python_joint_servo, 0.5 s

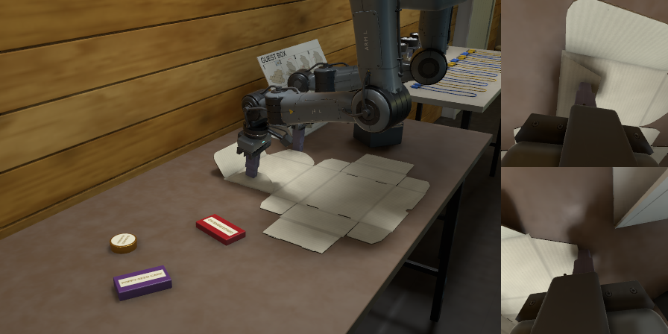R joints -8 1 -19 91 5 -83 14, 359 -129 13, 0 2 -100, 0 -100 -2, 0. L joints -17 -2 -12 99 1 -72 10, 356 133 24, 17 -12 -98, 0 -99 12, 0. Torso joints 574. Base. Camera -396 1234 611, 52 -76 -39, -82 -57 1
right.servo_j([-0.140, 0.015, -0.324, 1.587, 0.083, -1.447, 0.241])
right.gripper.move(0.000)
left.servo_j([-0.292, -0.034, -0.204, 1.725, 0.017, -1.253, 0.173])
left.gripper.move(0.000)
torso.move(0.574)
base.move(0.000, 0.000, 0.000)

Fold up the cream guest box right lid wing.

right.servo_j([-0.187, 0.000, -0.317, 1.702, 0.075, -1.466, 0.232])
left.servo_j([-0.293, -0.037, -0.201, 1.714, 0.014, -1.237, 0.172])
